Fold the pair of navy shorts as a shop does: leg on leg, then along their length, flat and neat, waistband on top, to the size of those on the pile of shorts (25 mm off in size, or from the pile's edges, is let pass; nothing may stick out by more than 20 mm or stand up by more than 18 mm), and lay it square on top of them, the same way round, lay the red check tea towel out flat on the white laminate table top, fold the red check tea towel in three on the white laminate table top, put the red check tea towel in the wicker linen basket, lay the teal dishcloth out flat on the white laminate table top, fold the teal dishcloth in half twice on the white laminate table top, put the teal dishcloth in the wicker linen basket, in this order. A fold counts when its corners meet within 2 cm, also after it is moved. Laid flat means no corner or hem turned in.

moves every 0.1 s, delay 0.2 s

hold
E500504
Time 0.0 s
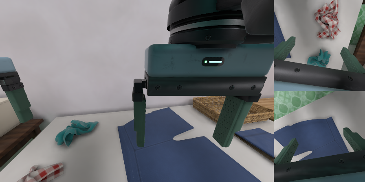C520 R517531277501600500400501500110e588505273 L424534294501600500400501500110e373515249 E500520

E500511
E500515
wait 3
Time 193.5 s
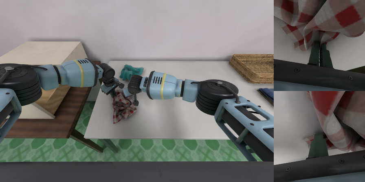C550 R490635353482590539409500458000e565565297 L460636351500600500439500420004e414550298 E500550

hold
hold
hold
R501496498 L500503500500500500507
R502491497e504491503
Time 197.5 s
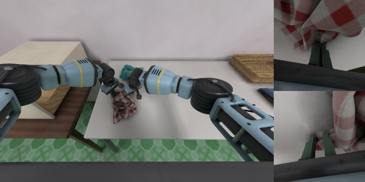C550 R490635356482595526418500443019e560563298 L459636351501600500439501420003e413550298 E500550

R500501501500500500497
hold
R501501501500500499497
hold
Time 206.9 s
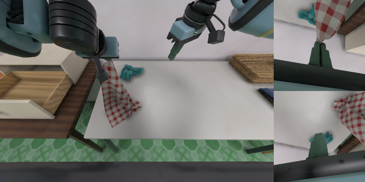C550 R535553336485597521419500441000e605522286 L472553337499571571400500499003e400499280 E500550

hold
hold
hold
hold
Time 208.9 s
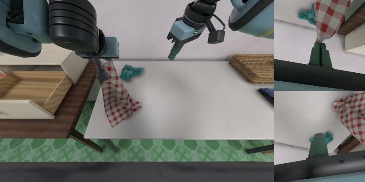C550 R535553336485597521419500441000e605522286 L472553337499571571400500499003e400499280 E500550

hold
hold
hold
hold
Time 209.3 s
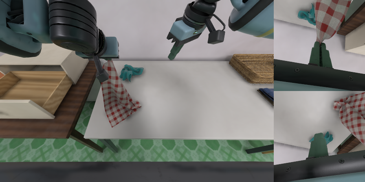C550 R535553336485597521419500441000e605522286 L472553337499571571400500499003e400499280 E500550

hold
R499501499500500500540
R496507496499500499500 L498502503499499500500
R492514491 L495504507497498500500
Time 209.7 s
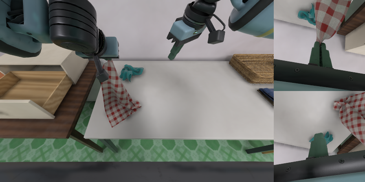C550 R535553336485597521419500441000e605522286 L472553337499571571400500499003e400499280 E500550

R486523486498500498500 L493507511495498500500
R483529483496501498500 L491509513493497499500
R481532481496501497500 L490510514493496499500
R480532480497501497500 L490510514493496499500
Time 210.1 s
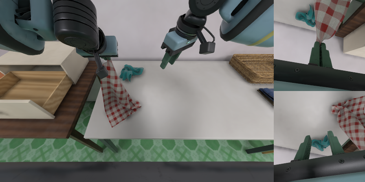C550 R530560331487597519419500441040e604524287 L470555341497575566400500496003e400501281 E500550

R480532480497501498500e487508508 L491509514493496499500
R479531482496500498500 L492508513493497499500
R478531483496500498500 L492507511494497500500
R476531483497500498500 L493508510494497500500
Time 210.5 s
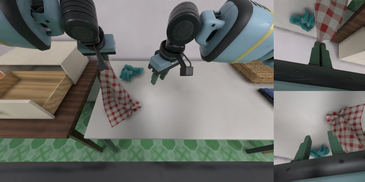C550 R521574323491599514418500443040e599529291 L466560347495582558401501489003e400504283 E500550

R475530484497501498500 L493508510494497499500
R474529486497501498500 L493508510494497499500
R472528488498500498500 L493508510495497499500
R470527489498500499500e469511509 L494508510495498499500
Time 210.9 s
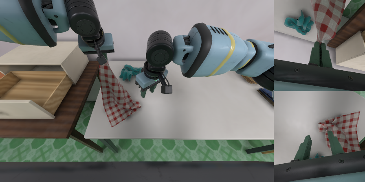C550 R512586317494599509418500443040e591534295 L463563351493586550401500486003e401507285 E500550

R469526489498500499500e468510507 L494509509495498499500e505504504
R468525490498500499500e467512506 L494509508496498499500
R468525491498500499500 L495506508496499499500
R468527491498500499500 L495509506495499499500
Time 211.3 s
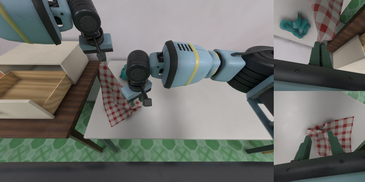C550 R498599311497600505418500443040e578539299 L460566355492590542402500482003e402510287 E500550

R468525492499500499500 L496507507496499499500
R468525491499500499500 L496508506496498500500
R468525491498500499500 L496507506496498500500
R470525491 L496506506496499499500
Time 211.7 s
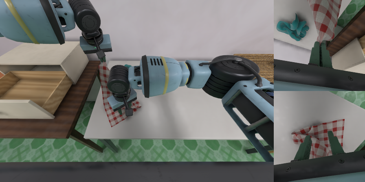C550 R484610308499600503418500443040e563546300 L458570358493593536402500480003e404512288 E500550

R475520493499500499500e472509495 L496505505497499499500
R482514495 L497504504498499499500
R490507498
hold
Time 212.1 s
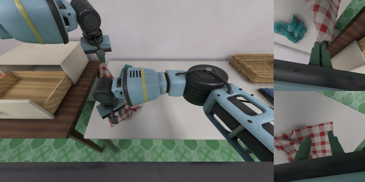C550 R473619304500600500418500443040e549552298 L456572361493595531402500478003e405514290 E500550

hold
hold
hold
hold
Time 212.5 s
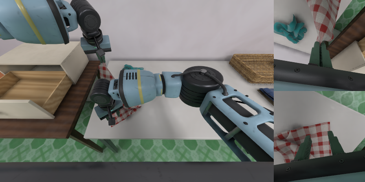C550 R470621304500600500418500443040e546553298 L456573361494595531402500478003e405515290 E500550

hold
hold
hold
hold
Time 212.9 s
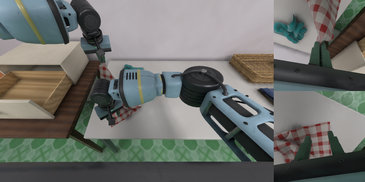C550 R470621304500600500418500443040e546553298 L456573361494595531402501478003e405515290 E500550

hold
R500505500
R499510499
R498517498
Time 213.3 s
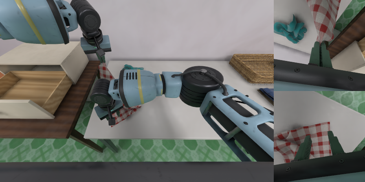C550 R470621304500600500418500443040e546553298 L456573361494595531402501478003e405515290 E500550

R498521499
R498523499
R498522499
R498519499
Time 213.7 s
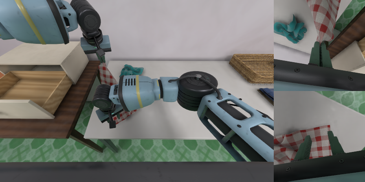C550 R470629304500600500418500443040e545557297 L456573361494595531402501478003e405515290 E500550

R499513500
R500507500
hold
hold
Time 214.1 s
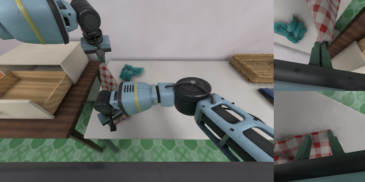C550 R469635303500600500418500443040e543561296 L456573361494595531402501478003e405515290 E500550

R501502500500500500496
hold
R500502500500500500496
hold
R501502500500500499496
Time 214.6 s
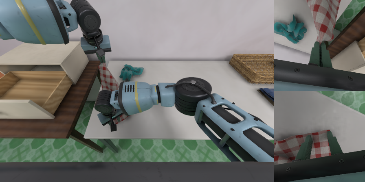C550 R469635303500600500418500443036e543562296 L456573361494595531402501478003e405515290 E500550

hold
R501502500500500500496
hold
R501502500500500500496
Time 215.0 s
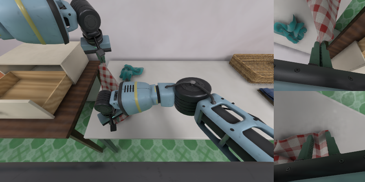C550 R469635303500600500418500443029e543562296 L456573361494595531402500478003e405515290 E500550

hold
R501502500500500499496
hold
R500502501500500500496
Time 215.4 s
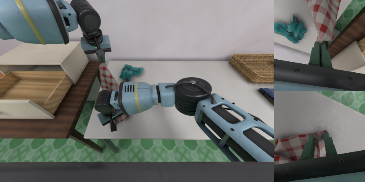C550 R469635303499600500418500443022e543562296 L456573361494595531402500478003e405515290 E500550

hold
R501502500500500500496
hold
R501502500500501500497
